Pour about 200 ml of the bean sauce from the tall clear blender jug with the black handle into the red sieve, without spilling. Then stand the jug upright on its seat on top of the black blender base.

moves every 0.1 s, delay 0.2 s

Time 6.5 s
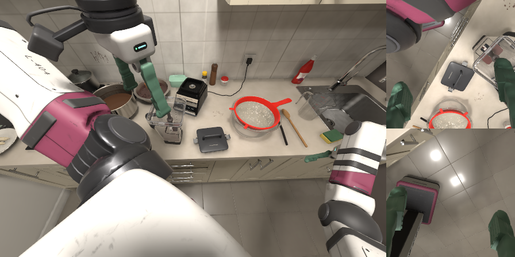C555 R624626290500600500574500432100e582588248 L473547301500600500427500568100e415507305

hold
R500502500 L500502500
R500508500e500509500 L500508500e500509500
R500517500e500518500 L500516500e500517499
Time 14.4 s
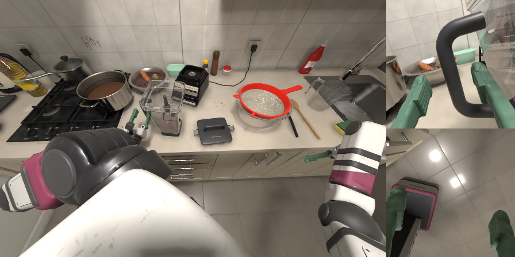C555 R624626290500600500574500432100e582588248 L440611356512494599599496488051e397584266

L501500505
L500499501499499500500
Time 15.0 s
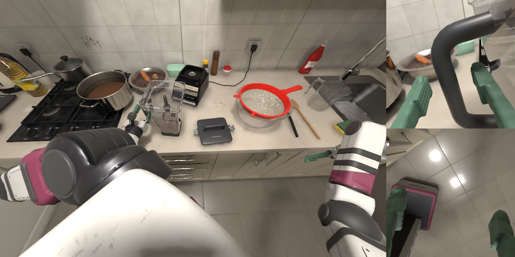C555 R624626290500600500574500432100e582588248 L440611359511500599599496489051e397582268

hold
L500500500500500500460
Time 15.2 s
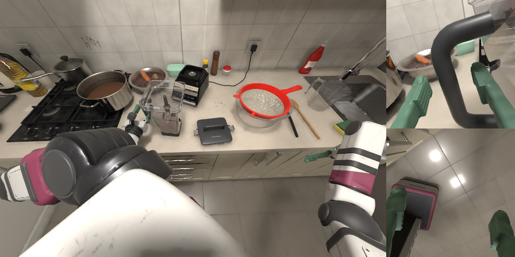C555 R624626290500600500574500432100e582588248 L440611359511500599599495489048e397582268

L500500500500500500460
hold
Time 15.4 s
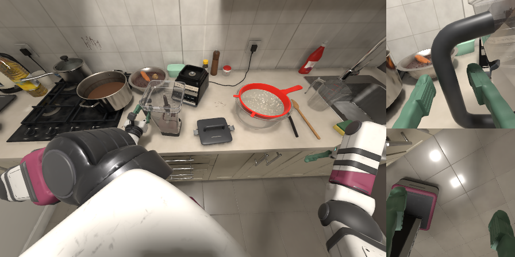C555 R624626290500600500574500432100e582588248 L440611359511500599599496489033e397582268

hold
hold
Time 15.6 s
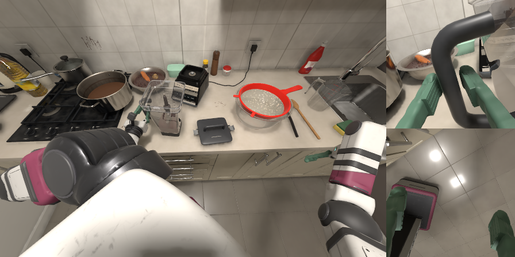C555 R624626290500600500574500432100e582588248 L440611359511500599599496489015e397582268

hold
hold
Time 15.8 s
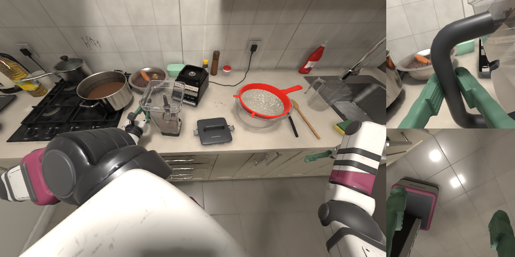C555 R624626290500600500574500432100e582588248 L440611359511500599599495489011e397582268

hold
hold
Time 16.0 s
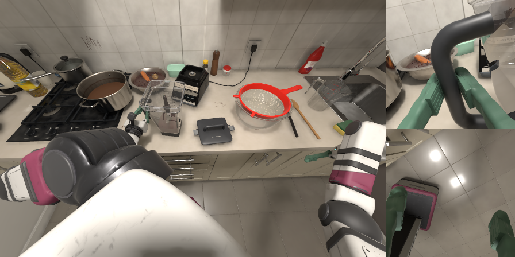C555 R624626290500600500574500432100e582588248 L440611359511500599599495489011e397582268

hold
L505492503500502500500
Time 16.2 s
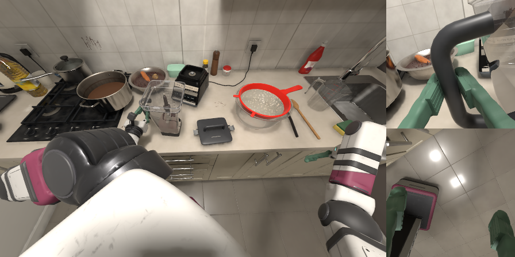C555 R624626290500600500574500432100e582588248 L440611359511500599599495489011e397582268

L510483506500505500500
L515474509500507499500
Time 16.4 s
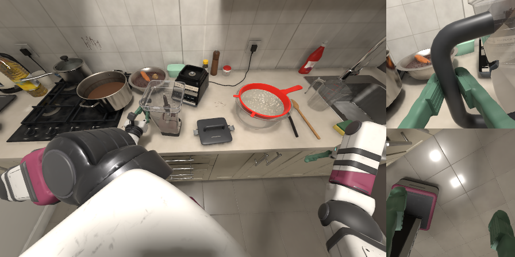C555 R624626290500600500574500432100e582588248 L441610360513500599599496488011e396582269

L520467511500508497500
L528460513501509495500
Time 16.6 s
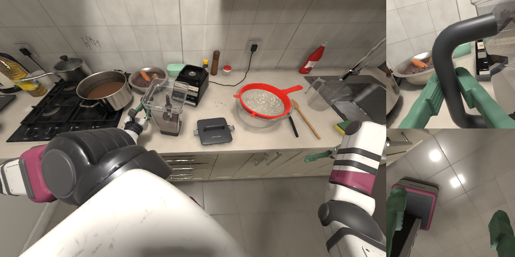C555 R624626289500600500574500432100e583588247 L445604362519502598598500481013e394576273

L534460514500510495500
L539464517500511495500
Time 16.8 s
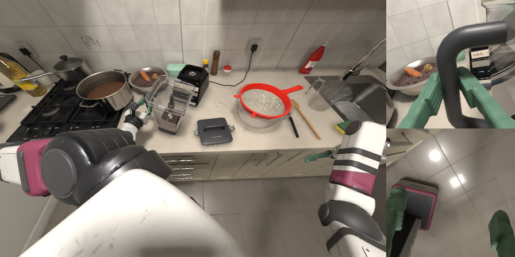C555 R624626289500600500574500432100e583588247 L449598365525501597597500475015e393569282

L543470520500512495500
L544475523500513495500
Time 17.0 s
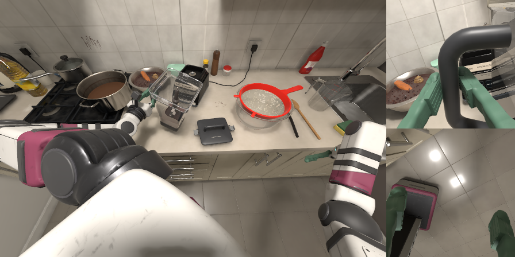C555 R624626289500600500573500432100e582588247 L460589371535501594594499465014e394561292

L544479524499514496500
L544480524498515496500
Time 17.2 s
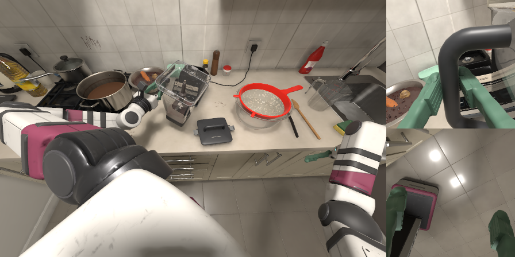C555 R624626289500600500573500432100e582588247 L469585376544500590590499456014e396559300

L544480524498515497500
L543480524500513499500
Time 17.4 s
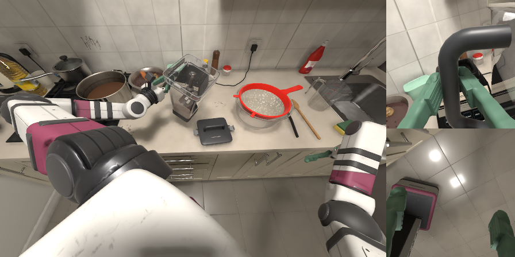C555 R624626289500600500574500432100e582588247 L479581382555500584584498445014e400560305

L543480524501512501500
L543478523503512503500
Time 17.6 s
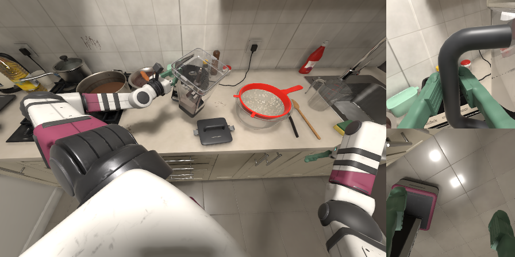C555 R624626289500600500574500432100e582588247 L488577388562500578578502438014e404565310

L542476521506511506500e534523528
L539477517508509508500e534513527
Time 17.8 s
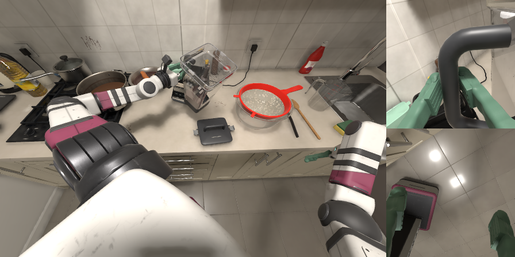C555 R624626289500600500574500432100e582588247 L496574392568500574573507432014e411573315

L536478514508506508500
L533478511509505509500
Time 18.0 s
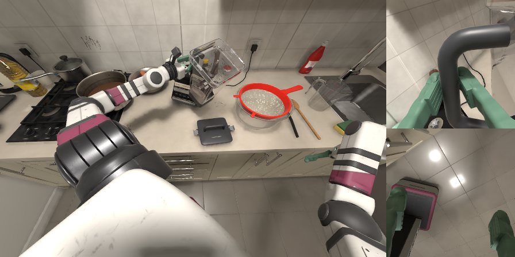C555 R624626289500600500574500432100e582588247 L506569397573500568566522428013e418576321

L532478509510504509500
L531479507511503509500
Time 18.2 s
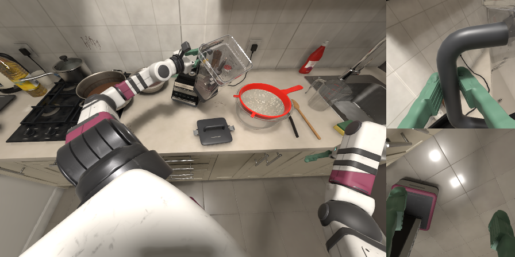C555 R624626289500600500574500432100e582588247 L513565400576501565561534429011e425577326

L531480507511503509500
L532481506511503509500
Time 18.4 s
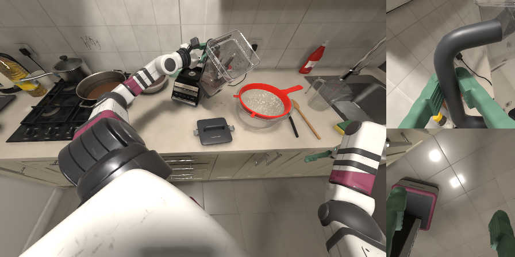C555 R624626289500600500574500432100e582588247 L520561403577501564556546432010e432578330

L533481504511502509500
L534481503512501510500
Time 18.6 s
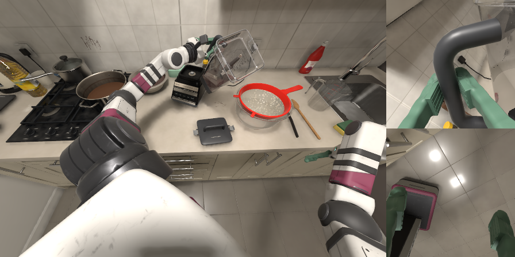C555 R624626289500600500574500432100e582588247 L525559404578502563552555434010e440579333

L534481503512500510500
L534482502511500509500
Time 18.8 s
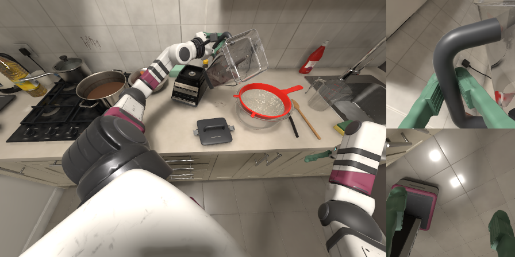C555 R624626289500600500574500432100e582588247 L533556406578502563546566441010e448579336

L534483502510500508500
L530485501509499508500
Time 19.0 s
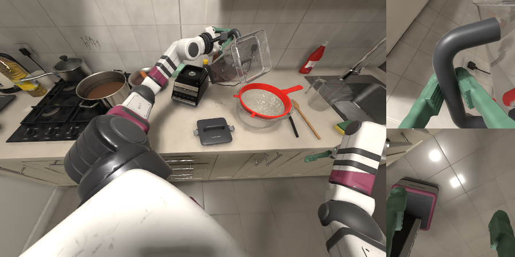C555 R624626289500600500574500432100e582588247 L540553408577502563541575448010e456578338

L525487500508499507500
L518490499505500505500
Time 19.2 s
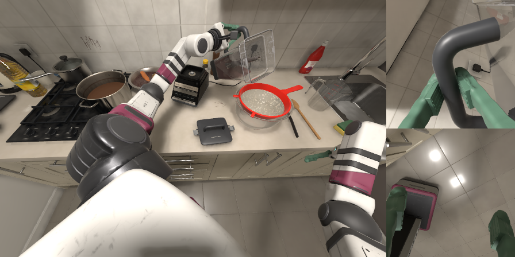C555 R624626289500600500574500432100e582588247 L547551409576502564536581454010e463576339

L512491497503500502500
L506493496502500501500
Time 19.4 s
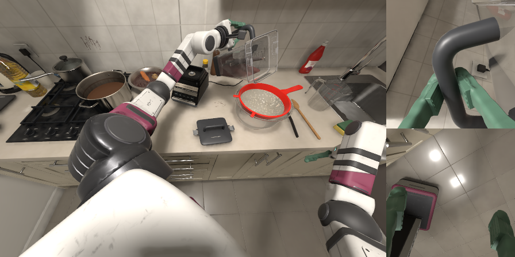C555 R624626289500600500574500432100e582588247 L551550410576503565533584458010e468575339

hold
hold
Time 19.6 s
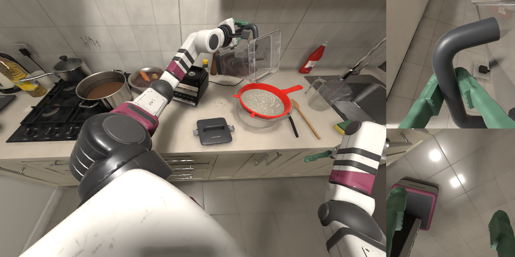C555 R624626289500600500574500432100e582588247 L553549410576503565532586459010e470575339

L499494496
L499494496500500499500
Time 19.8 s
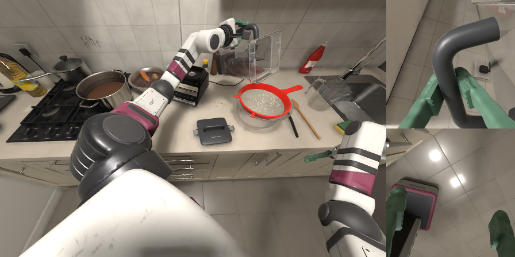C555 R624626289500600500574500432100e582588247 L553549410576503565532586459010e470575339

hold
L501496495501500501500
